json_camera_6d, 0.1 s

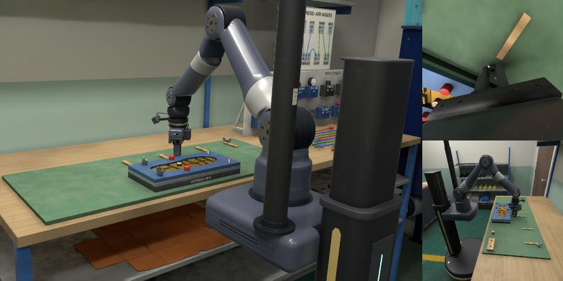R -119 69 1491, -4 97 24, 7 -24 97, 18. Base. Camera 457, 4 -97 -24
{"arm": {"position": [-0.119, 0.069, 1.491], "rotation": [-0.997, -0.057, 0.055, 0.067, -0.235, 0.970], "gripper": 0.018}, "base": [0.000, 0.000, 0.000]}

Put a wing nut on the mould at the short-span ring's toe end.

{"arm": {"position": [-0.118, 0.060, 1.489], "rotation": [-0.997, -0.057, 0.055, 0.067, -0.235, 0.970], "gripper": 0.009}, "base": [0.000, 0.000, 0.000]}
